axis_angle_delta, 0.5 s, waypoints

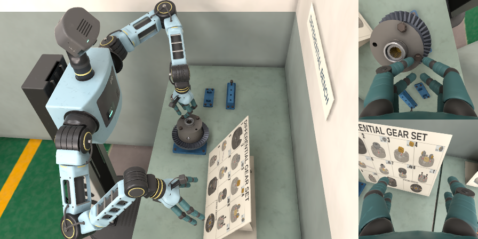R 469 -340 260, 69 19 -70, 27 -96 0, 112, tips 18 -66 131, 19 65 131, -19 65 132, -19 -66 131. L 368 140 144, 1 0 -100, -90 44 0, 15, tips 19 15 130, 19 -16 131, -19 -12 129, -19 11 129. Base. Camera 576 -836 1223, -16 64 -75, 99 14 -8

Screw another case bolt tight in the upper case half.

right position: 0.0 0.0 0.0; gripper: 11.1; thumb: 0.0 0.0 0.0; index: 0.0 0.0 0.0; middle: 0.0 0.0 0.0; ring: 0.0 0.0 0.0
left position: -2.3 -0.4 -0.1; rotation: 0.00 0.00 1.00 75.9; gripper: 1.8; thumb: 0.0 0.1 0.0; index: 0.0 -0.1 0.0; middle: 0.0 -0.6 0.2; ring: 0.0 0.6 0.2
base: 0.0 0.0 0.0
